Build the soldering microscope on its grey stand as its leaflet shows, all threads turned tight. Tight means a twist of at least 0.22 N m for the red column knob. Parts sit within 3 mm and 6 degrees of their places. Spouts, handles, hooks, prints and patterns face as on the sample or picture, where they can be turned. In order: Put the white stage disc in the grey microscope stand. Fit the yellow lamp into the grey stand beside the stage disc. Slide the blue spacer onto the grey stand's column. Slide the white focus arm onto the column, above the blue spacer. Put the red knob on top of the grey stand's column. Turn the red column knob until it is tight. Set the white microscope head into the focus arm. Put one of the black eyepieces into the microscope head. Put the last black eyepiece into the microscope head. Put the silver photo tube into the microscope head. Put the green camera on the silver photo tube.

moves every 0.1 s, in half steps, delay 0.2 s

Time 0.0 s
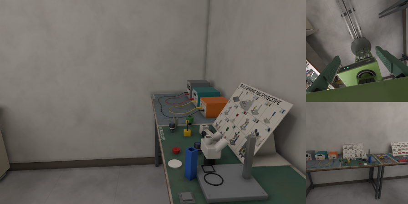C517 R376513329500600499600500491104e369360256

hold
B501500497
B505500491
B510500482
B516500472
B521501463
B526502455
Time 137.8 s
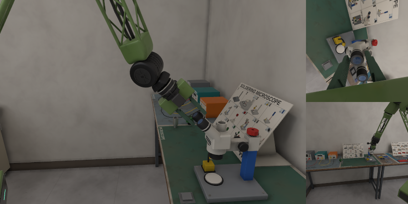C517 R541567405571570503570429503043e446423372

R466476531501500503500
R474496561501502507500
R486514582502504510500
R497530591504504515500
R499532588505506518500
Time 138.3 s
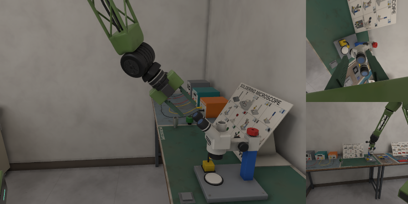C517 R533562415569572503572431502049e437420373

R501530584505506518500
R502532580505506518500
R501530578505506518500
R502530576503506517500
R500530577502506519500
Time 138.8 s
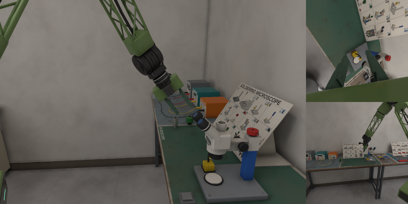C517 R533571438556583502582444495049e443427387

R501532580504508520500
R501534584504508520500
R502534591504508520500
R500536595503508521500
R500538599504510524500
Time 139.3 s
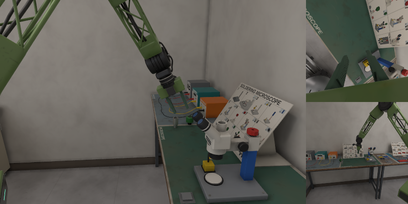C517 R534579461541591501591459487049e450437401

R499540601504510524500
R500538599502510523500
R502536600501510522500
R501536602501510522500
R499538601503510521500
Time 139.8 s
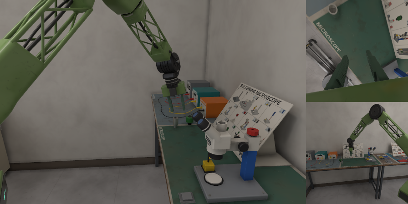C517 R534589488520598500595480478049e459453419

R501538598502510521500
R504540597501508516500
R502544591501504512500
R502544567501502507500
R505540542
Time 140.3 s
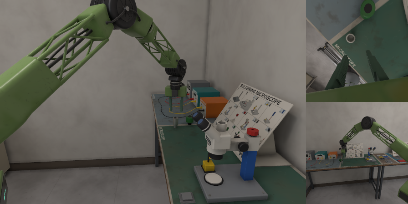C517 R534600515502600500595498469049e468476437

R503530517
R500518504
hold
hold
hold
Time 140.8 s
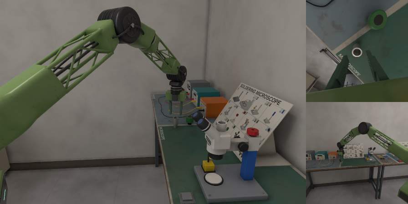C517 R535608523500600500595500469049e471488445

R500520500
R500540500
R500554500
R500552500
R500540500
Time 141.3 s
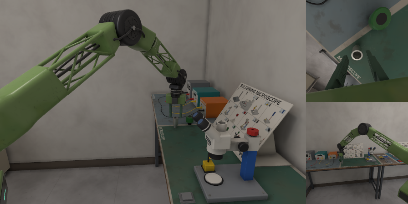C517 R535614523500600500595500469049e472490446

R500522500
hold
hold
hold
R500500500
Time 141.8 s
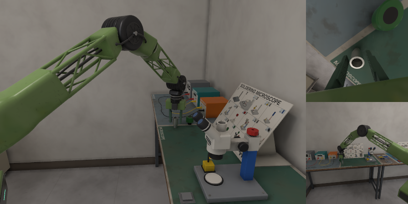C517 R535621523500600500595500469049e473495448

R500500500500500500470
hold
hold
hold
hold
hold
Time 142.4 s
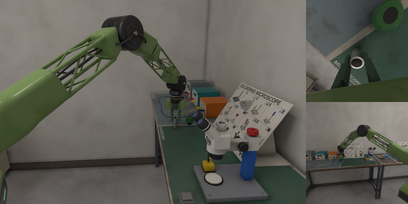C517 R535621523500600500595500469031e473495448

hold
hold
R501480498
R502458490
R506438463500502500500
R511432433
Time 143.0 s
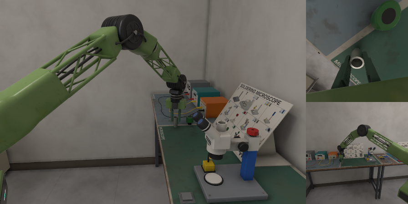C517 R535618523500600500595500469031e473494447

R516432408500502500500
R518438396500504500500
R521444388499504502500
R520446386497504501500
R520446386498506499500
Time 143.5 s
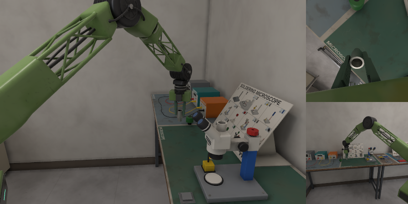C517 R538601501500600501594500467031e472475432

R519446388500506500500
R521446388499504502500
R521448388499504502500
R519446388498506499500
R520446386
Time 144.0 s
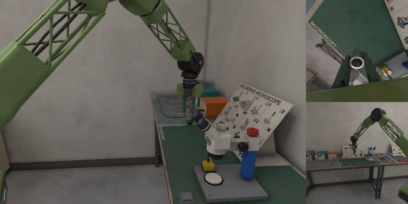C517 R544586470500600501593500462031e472457411

R521446388500504500500
R521446388499506502500
R519446388
R521446388500504500500
R521448388500506500500
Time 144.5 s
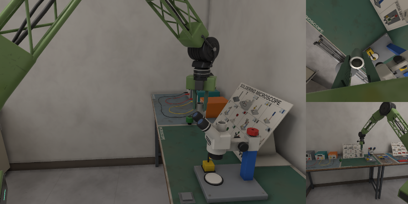C517 R549571439500600501591500458031e470443390

R519448388
R519452392498502499500
R518458400498502499500
R514480423
R509502447
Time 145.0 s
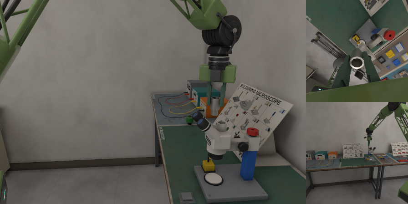C517 R555558408500600501589500455031e465433370

R505514474
R502514490
hold
hold
hold
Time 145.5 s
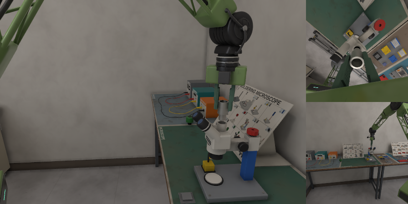C517 R556558398500600500589500455031e466432363

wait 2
R500504500
R500510500
R502512501
R500510500
R500510500500502500500
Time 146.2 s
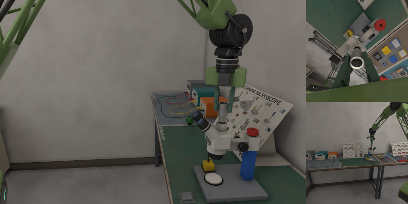C517 R556560398500600500589500455031e466432364

R500510500
R499510502
R499510502
R500510500502500501500
R500510500
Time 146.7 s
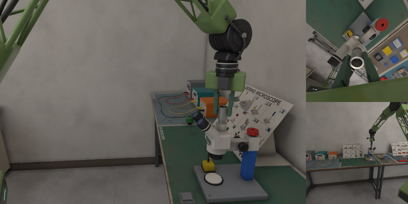C517 R556563399500600500589500454031e468433364

R500510500
R500510500
R500510500
R500508500
hold
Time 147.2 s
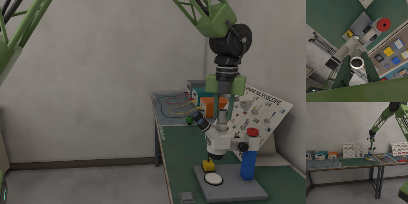C517 R556566399500600501589501454031e469434364

R500502500
hold
hold
R500502500500500500516
R500500500
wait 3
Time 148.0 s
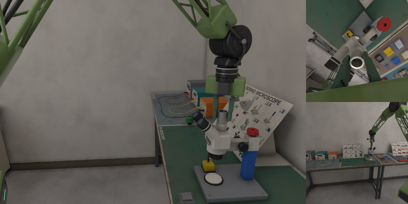C517 R556566399500600501589501454038e470435365

hold
hold
R500480500500500500515
R499460502
R497446505
R501450518
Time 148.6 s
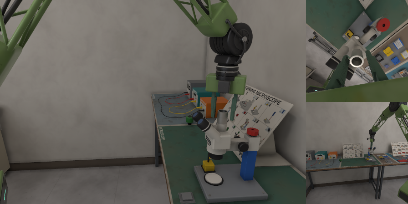C517 R556564399500600501589501454050e469434364

R501472549
R502498580
R502526605
R501540617
R501546622
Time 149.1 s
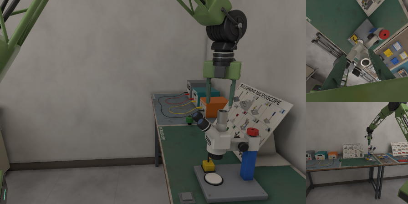C517 R557556412500600501589501454062e466433368

R501548622500502500500
R502548620
R501550622
R499548621
R499548621
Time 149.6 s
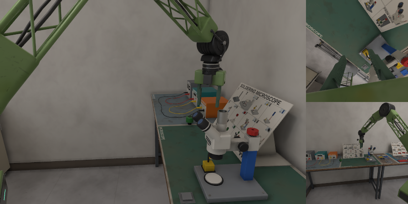C517 R557569445500600500588501453062e473445389

R502548620
R504548621
R501548622
R501548622
R502548620
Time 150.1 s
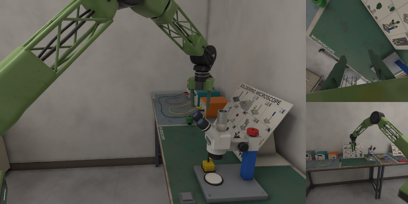C517 R557582478499600500588501453062e478462411

R502548620
R501548622
R502550620501502498500
R502550615
R501552608
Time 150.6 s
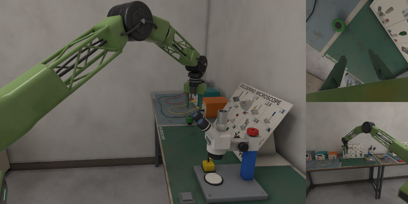C517 R558595512500600500588500453062e482486433

R502552582
R502548554
R502532523
R501522507500500500500
hold
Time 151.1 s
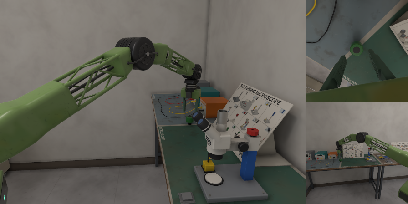C517 R558609534500600500588500452062e484513450

hold
hold
R501520498
R500540500
R500552500
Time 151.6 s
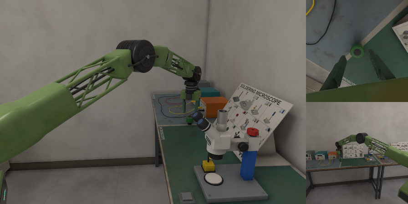C517 R558611534500600500588500452062e484516451

R500548500
R500534500
R500520500
R500508500
hold
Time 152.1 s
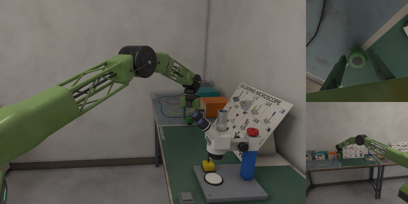C517 R558622534500600500588500452062e485521452

hold
hold
R500500500500500500470
hold
hold
hold
